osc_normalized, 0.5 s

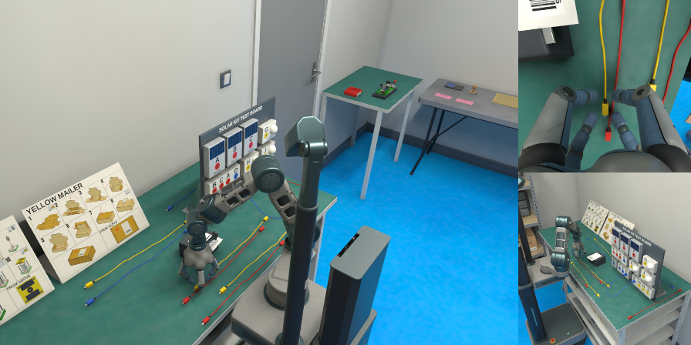R 364 106 37, 0 -2 -100, -76 64 -1, 40, tips 0 -29 158, 29 0 158, 0 30 158, -30 0 158. Base. Camera -444 914 1214, 49 -69 -53, -80 -60 4

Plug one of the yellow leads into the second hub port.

[0.000, -0.002, -0.083, 0.000, 0.000, 0.000, 0.50, 0.000, 0.000, 0.000, 0.000, 0.000, 0.000, 0.000, 0.000, 0.000, 0.000, 0.000, 0.000, 0.000, 0.000, 0.000]
